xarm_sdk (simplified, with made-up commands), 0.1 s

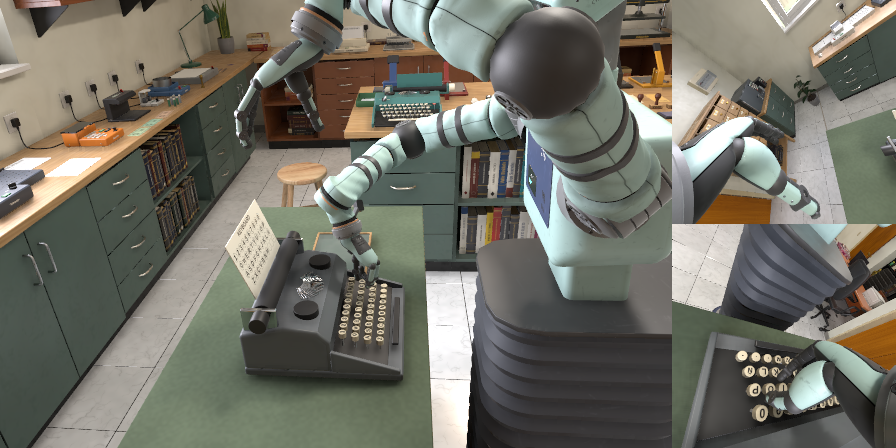R 410 -92 92, 16 -13 -98, -74 63 -21, 9, tips 13 24 105, 13 55 105, 5 36 62. L 469 240 544, 0 0 -100, -87 -50 0, 81, tips 13 10 103, 18 -89 104, 3 -90 105. Base. Camera 306 888 746, 14 -88 -46, -99 -12 -7
right.set_servo_cartesian([409.8, -92.0, 92.0, -167.8, 0.1, -130.4])
right.set_gripper_position(99)
right.move_thumb(13.1, 23.5, 104.8)
right.move_index(12.8, 54.7, 105.2)
right.move_middle(5.2, 36.4, 62.1)
left.set_servo_cartesian([469.1, 240.2, 544.4, 179.8, 0.0, -59.9])
left.set_gripper_position(850)
left.move_thumb(12.7, 10.3, 103.3)
left.move_index(17.8, -89.0, 104.3)
left.move_middle(3.4, -89.5, 105.2)
base.move(0.0, 0.0, 0.0)

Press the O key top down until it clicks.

right.set_servo_cartesian([406.7, -84.5, 95.4, -173.1, 0.0, -130.4])
right.set_gripper_position(100)
right.move_thumb(13.0, 23.7, 104.8)
right.move_index(12.6, 55.3, 105.2)
right.move_middle(4.8, 36.2, 61.7)
left.set_servo_cartesian([469.1, 240.4, 544.3, 179.8, 0.1, -59.9])
base.move(0.1, 0.1, 0.0)
